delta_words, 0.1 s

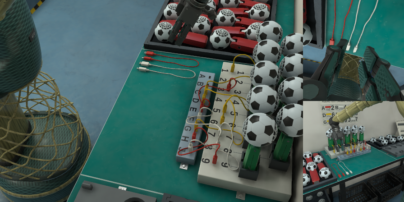R 54 722 997, -40 91 11, -27 -1 -96, 32. Camera 889, -4 73 69, 100 5 0

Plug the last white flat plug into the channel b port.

R left 30 down 4 away 12 tipaway 3 tipleft 10
